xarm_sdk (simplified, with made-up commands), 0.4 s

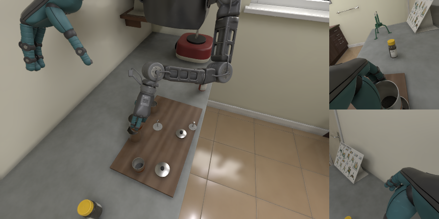R 698 -45 503, 39 25 -89, 41 -91 -7, 96, tips 15 -12 123, 21 106 124, 4 106 125, -13 107 122. L 564 13 156, 11 -31 -95, -94 -33 0, 52, tips 15 -12 124, 24 -79 125, 6 -80 125, -10 -42 57. Base. Camera 890 261 681, -62 -22 -76, -34 94 1
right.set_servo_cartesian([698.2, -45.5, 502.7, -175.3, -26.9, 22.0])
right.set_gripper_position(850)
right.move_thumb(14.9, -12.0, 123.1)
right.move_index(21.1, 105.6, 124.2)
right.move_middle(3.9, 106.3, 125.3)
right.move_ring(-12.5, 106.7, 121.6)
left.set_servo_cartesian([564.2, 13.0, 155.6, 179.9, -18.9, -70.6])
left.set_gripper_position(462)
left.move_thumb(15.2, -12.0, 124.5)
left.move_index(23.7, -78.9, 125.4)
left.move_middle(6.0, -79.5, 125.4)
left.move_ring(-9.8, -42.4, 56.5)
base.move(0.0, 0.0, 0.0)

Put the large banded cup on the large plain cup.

right.set_servo_cartesian([698.2, -45.5, 502.8, -175.3, -26.9, 22.0])
left.set_servo_cartesian([567.3, 4.2, 152.0, 180.0, -18.9, -70.6])
left.set_gripper_position(332)
left.move_thumb(15.4, -28.5, 122.7)
left.move_index(22.6, -70.5, 124.7)
left.move_middle(6.0, -70.9, 123.5)
left.move_ring(-9.8, -41.7, 57.0)
base.move(0.1, 0.0, 0.0)
